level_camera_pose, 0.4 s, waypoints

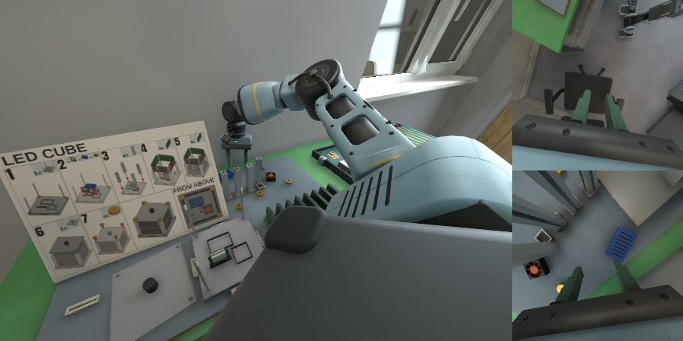R -74 410 563, -1 99 -16, -100 1 8, 54. L -395 194 -276, 0 100 0, 65 0 -76, 26. Base. Head -55 38. Camera 1278, 0 62 79, 100 0 0
R481602391499599484400501508054 L401549181500600500565500424026 B500500500 E500500

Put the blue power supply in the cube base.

R478605388497600495421500561054
